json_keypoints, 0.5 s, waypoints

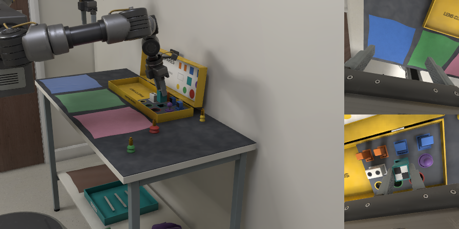R 648 -179 888, 25 -1 -97, -4 -100 0, 31. L 541 330 1093, 0 0 -100, 0 -100 0, 110. Base. Camera -215 -1605 1436, 50 78 -36, 85 -53 2
{"right": {"points": [617.3, -177.9, 1003.8, 648.6, -153.7, 887.6, 646.5, -205.0, 887.7]}, "left": {"points": [541.1, 329.5, 1212.8, 541.0, 264.5, 1092.8, 541.0, 394.5, 1092.8]}, "base": [0.0, 0.0, 0.000]}

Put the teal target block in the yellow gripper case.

{"right": {"points": [617.9, -178.0, 992.0, 649.5, -155.2, 876.2, 647.5, -201.8, 875.9]}, "left": {"points": [540.8, 329.6, 1212.7, 540.8, 264.6, 1092.7, 540.8, 394.6, 1092.7]}}
